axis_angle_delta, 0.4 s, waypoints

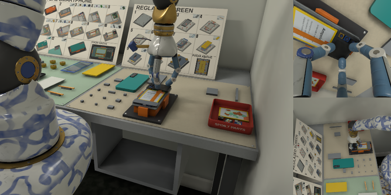R 461 -105 59, -1 0 -100, 98 19 -1, 33, tips 0 -25 146, 21 12 146, -21 13 146. Base. Camera -152 -419 324, 78 46 -42, 52 -85 3

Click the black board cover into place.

position: 0.0 0.0 -0.6; rotation: 0.21 0.74 0.64 0.8; gripper: 1.5; thumb: 0.0 0.9 -0.3; index: -1.1 -0.7 -0.5; middle: 1.1 -0.7 -0.5
base: 0.0 0.0 0.0
